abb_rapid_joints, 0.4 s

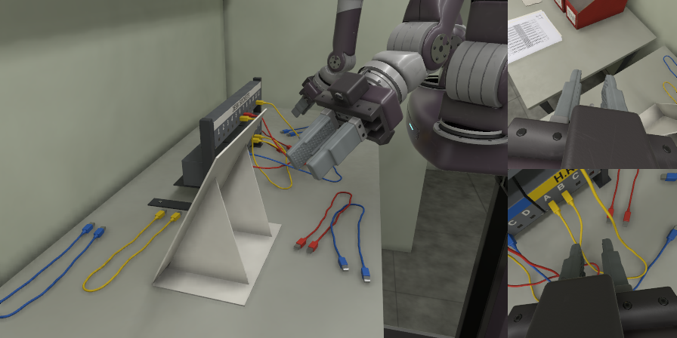R joints 8 26 27 123 21 -35 -3, 454 -287 187, 56 -28 -78, -44 -90 1, 26. L joints 55 -4 27 130 -9 -31 4, 320 526 364, 55 64 -53, 76 -65 -1, 29. Torso joints 794. Base. Camera 263 987 563, 24 -88 -41, -97 -26 -1
T_ROB_R: MoveAbsJ [7.5,26.0,26.5,123.3,21.1,-35.0,-2.9], vmax, fine, tool0;
T_ROB_R: g_MoveTo 25.8;
T_ROB_L: MoveAbsJ [54.9,-4.3,27.1,130.1,-9.1,-31.0,4.4], vmax, fine, tool0;
T_ROB_L: g_MoveTo 28.7;
Set_torso [793.7];
Set_base [0.0,0.0,0.0];

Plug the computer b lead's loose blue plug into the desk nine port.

T_ROB_R: MoveAbsJ [16.1,30.7,30.7,121.3,28.7,-43.8,0.9], vmax, fine, tool0;
T_ROB_L: MoveAbsJ [54.8,-4.3,27.1,130.1,-8.9,-31.0,4.2], vmax, fine, tool0;
